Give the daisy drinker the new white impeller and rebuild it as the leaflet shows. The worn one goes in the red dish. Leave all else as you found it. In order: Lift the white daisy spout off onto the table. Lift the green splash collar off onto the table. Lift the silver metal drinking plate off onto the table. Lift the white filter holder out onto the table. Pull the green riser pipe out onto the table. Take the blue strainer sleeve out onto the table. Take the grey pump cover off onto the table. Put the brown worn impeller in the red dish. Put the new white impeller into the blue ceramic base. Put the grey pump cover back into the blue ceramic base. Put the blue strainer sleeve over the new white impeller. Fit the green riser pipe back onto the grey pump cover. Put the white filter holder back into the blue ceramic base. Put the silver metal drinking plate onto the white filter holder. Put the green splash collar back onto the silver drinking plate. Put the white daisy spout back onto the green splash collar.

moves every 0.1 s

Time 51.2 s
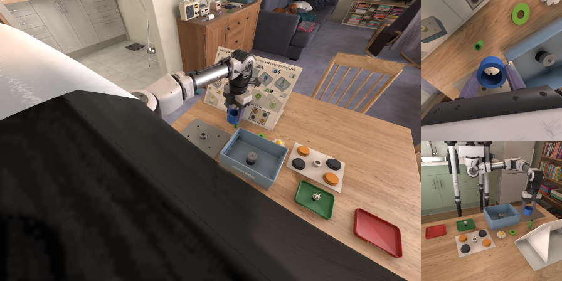C550 R524617386501600500559500419055e460559320

R481516547501504501500
R482525542e517515513
R485534536501501500500e516518512
R490539525e511520508
R494539515
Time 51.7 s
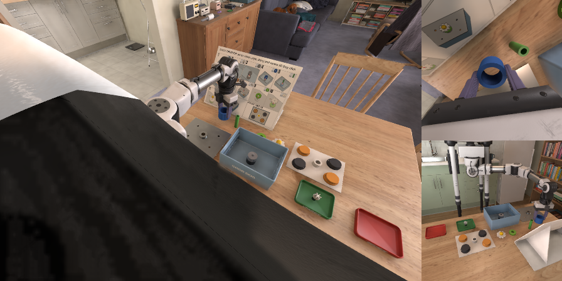C550 R516632404500600500556500417055e468568327

R498530507
R500519502
R501511500
R500508500500500500521
R500505500
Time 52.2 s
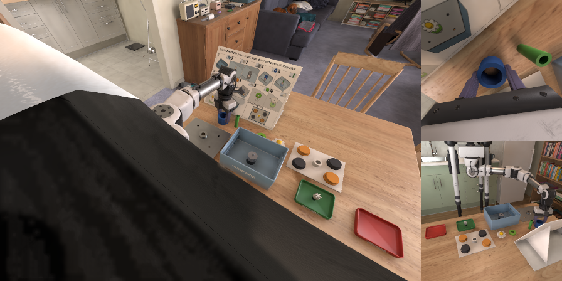C550 R516640405500600501556501417055e469574328

hold
hold
hold
hold
hold
hold
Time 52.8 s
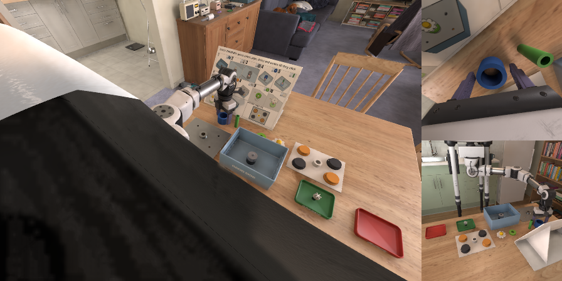C550 R516641405500600501556500417076e469574328

R500493500
R500484500
R500470499e499483499
R502460495500500500482e497476497
R508460482
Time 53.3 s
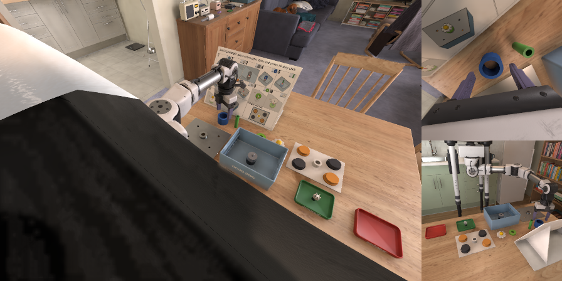C550 R516630404500600501556501417076e468568327

R513469468
R518483458
R520494453e482491487
R521500451e484493488
R521501450e487495490
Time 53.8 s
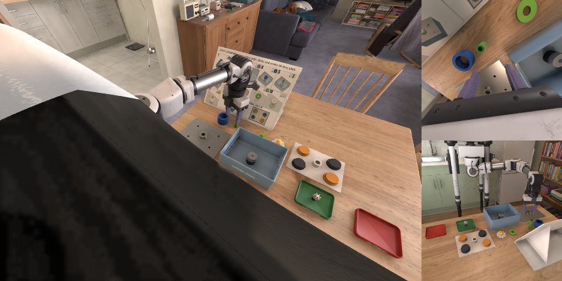C550 R525621383500600502556501417058e459562320

R522502450e489495491
R522503449e492496493
R521504450e495496495
R521505451
R520508453
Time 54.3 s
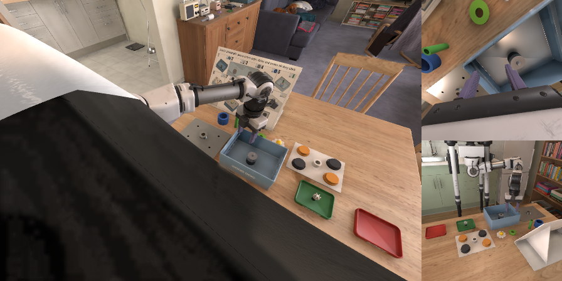C550 R537623356500600501556501417058e455559317

R518511458
R513512471
R507511484
R503507494
hold
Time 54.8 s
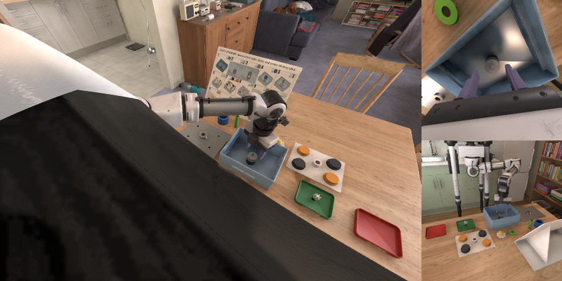C550 R542628343500600501556501417058e455562318

hold
hold
R500506500e502500501
R500511500e501501501
R500516500
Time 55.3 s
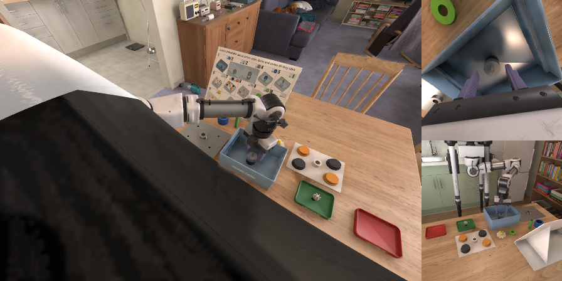C550 R542631343500600501556501417058e456562318

R500519499
R500516500
R500511500
hold
hold
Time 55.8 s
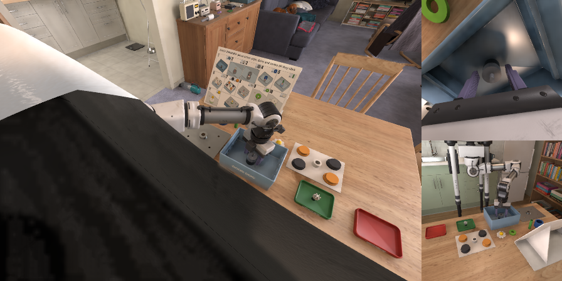C550 R542638342500600501556500417058e456566319

R500500500
R500500500500500500460
R500500500500500500460
R500500500500500500460
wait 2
R500500500500500500460
R500500500500500500490
R500500500500500500490
R500499500500500500490
R500496500
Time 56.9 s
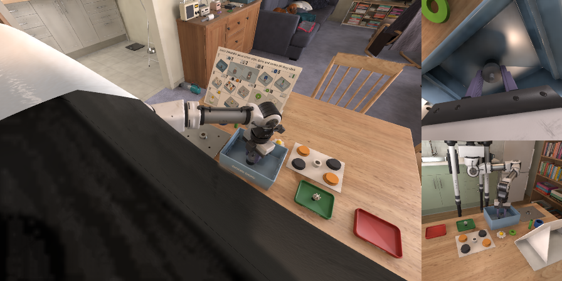C550 R542638342500600501556500417038e456566319

R500492500
R500486500
R500486500
R500489500
R500492500
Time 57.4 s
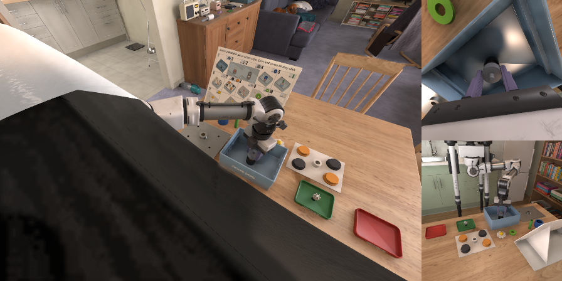C550 R542632342500600501556501417038e455564318

hold
hold
hold
R500494501
R500487504e501491499
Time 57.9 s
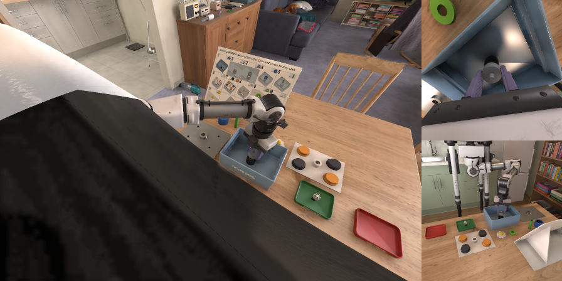C550 R542630342500600501556500417038e456563318

R500479514e504486500
R501474525
R502478536
R503486545
R503495550
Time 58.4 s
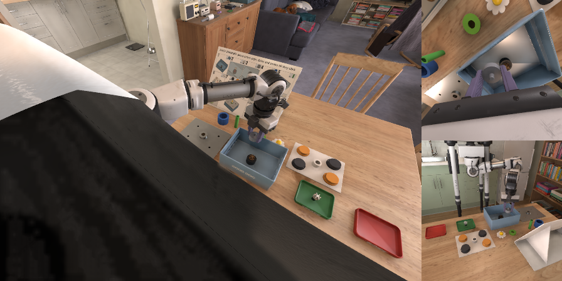C550 R543619358500600500556500417038e460559321

R503502550e521503514
R502511548e522505514
R502520545
R502532536
R501541527
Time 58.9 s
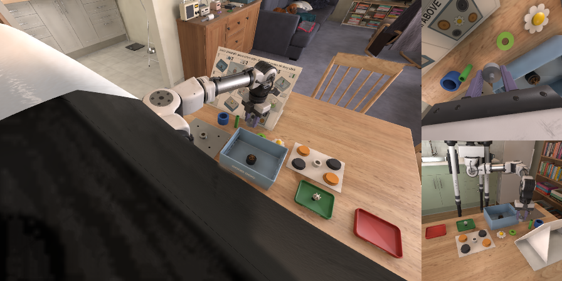C550 R544627382500600500556500417038e472565328

R501542516e510521507
R501537508
R500526503
R500516500
R500510499
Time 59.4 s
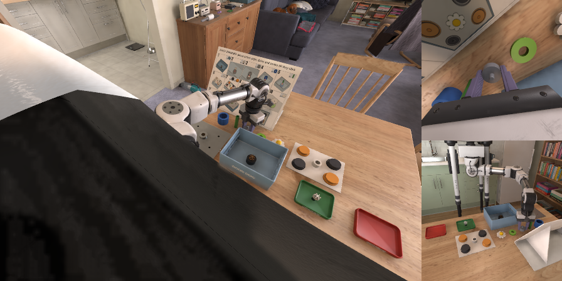C550 R545643387500600501556500417038e474574330

R500508499500500500519
hold
hold
hold
R500500500
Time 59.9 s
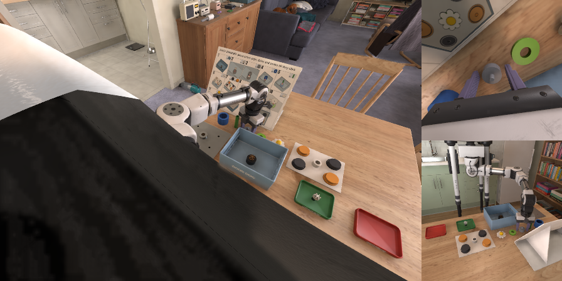C550 R545645386500600501556500417057e474575330

hold
hold
R500494500
R500485500
R500472500e499484499
R500461499500500500484e499476498
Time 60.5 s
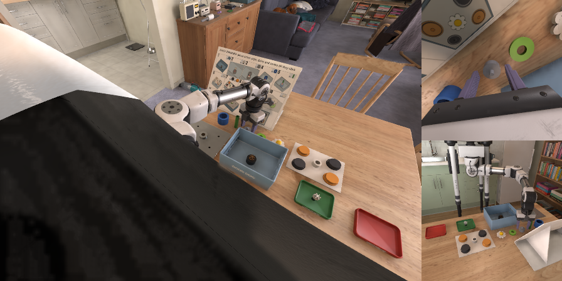C550 R545639386500600501556501417057e474572330

R499454495
R499455487500501500500
R498469472500503500500
R498485457500504501500e479487487
R497497450499505501500e476490485
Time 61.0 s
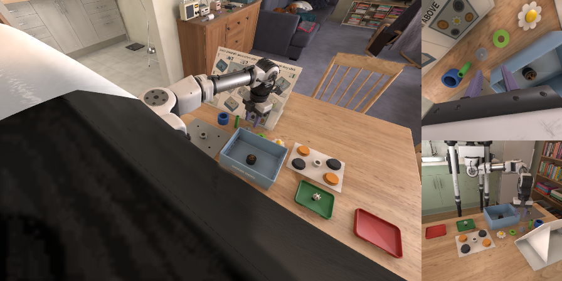C550 R544621375500600502553502415041e468561326

R497503449499506500500e478495486
R497507449499506500500e480499487
R498511450499506500500e481503488
R498518456e486505491
R498523464
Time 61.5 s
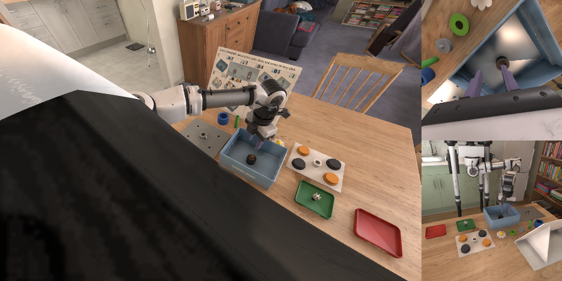C550 R543625349500600501545501411041e457560319

R499522477
R500517490
R501509497
hold
R500500500
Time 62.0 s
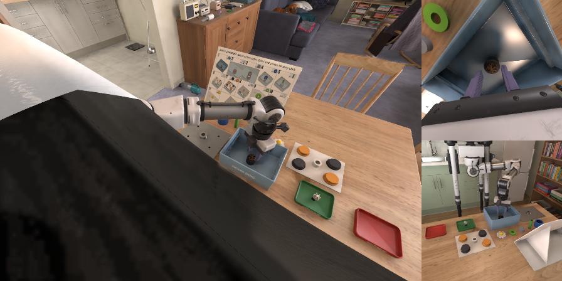C550 R542632342500600501545501411041e456564319

hold
R500501500
R500505500
R500509500
R500510500
R500510500
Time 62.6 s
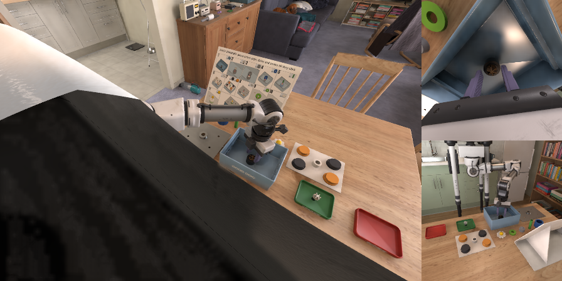C550 R542636342500600501545501411041e456565319

hold
hold
R500500500
R500500500500500500460
hold
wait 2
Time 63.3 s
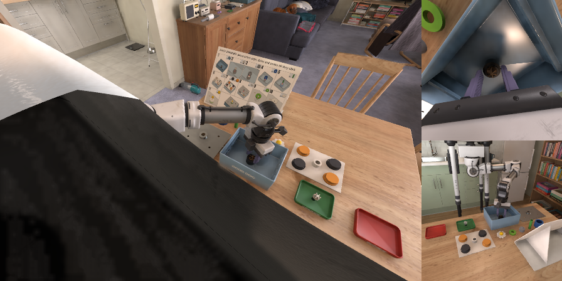C550 R542637342500600501545501411032e456566319

hold
hold
hold
hold
R500498500
R500496500
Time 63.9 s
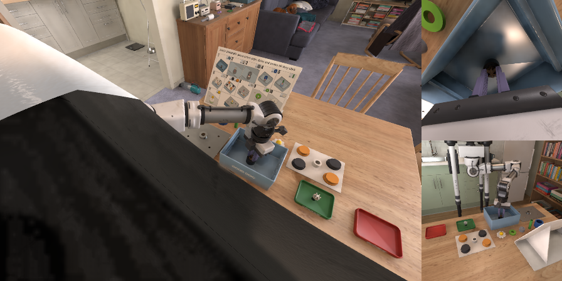C550 R542636342500600501545501411019e456566319

R500490500
R500483500
R500482500e500487498
R500486500e499490498
R500491500
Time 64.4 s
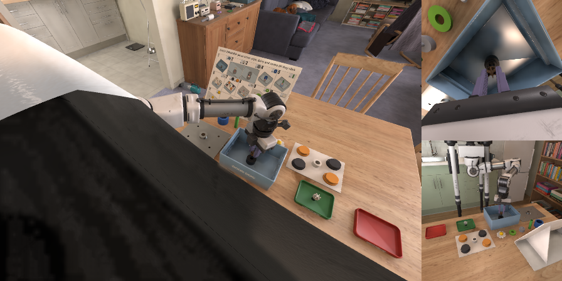C550 R542629342500600501545501411019e456562318

hold
hold
hold
R501493499
R505485496
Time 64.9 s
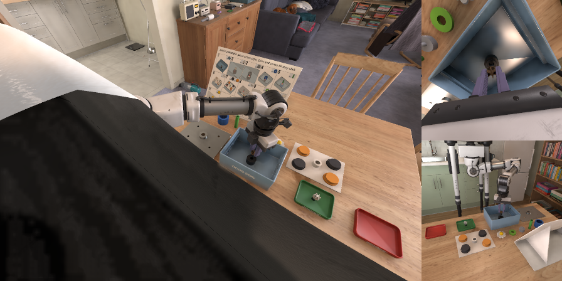C550 R543628342500600501545500411019e456561318

R516478488
R528476480e521484511
R537479473e529482515
R542485469500498500500e536486518
R544490468500497500500e541489519
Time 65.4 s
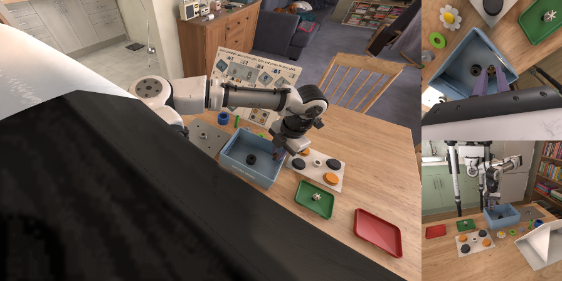C550 R561616329500600501546501411019e468554324

R545494467e545490518
R545496467500498500500e548491516
R545498467500497500500e550494514
R545499467e552495511
R545500467500498499500e553495508
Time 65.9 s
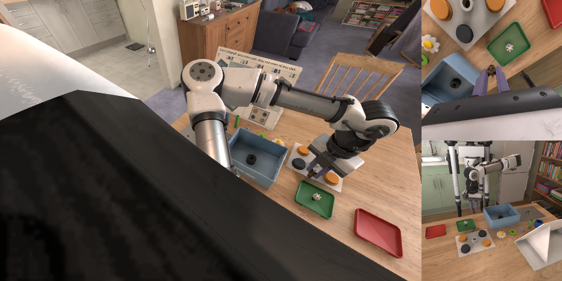C550 R585614311499600501550501413019e495549332

R545500467e554495504
R545500468500498499500e554498501
R545502468499498500500e556499497
R545503467500498500500e557499493
R545505467500498499500e555501490
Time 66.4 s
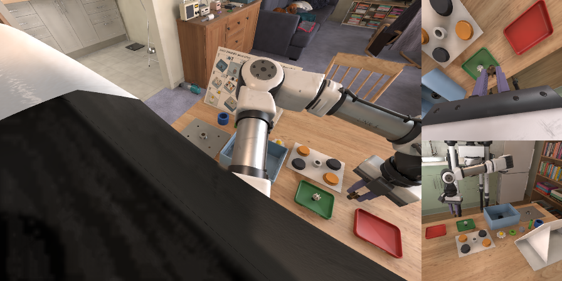C550 R610616293499600501553501415019e526547332

R545507467500498499500e553504487
R544512468500498499500e552508485
R542517469500498500500e549511483
R536524473e544515483
R529530479e534518486
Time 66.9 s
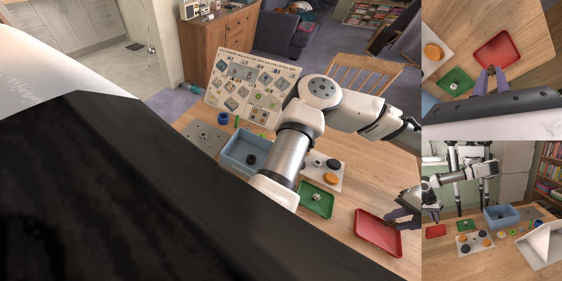C550 R631625277499600501556501417019e553552324

R518527488
R507520495500500499500
R501510499
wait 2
R500500501
R500501501
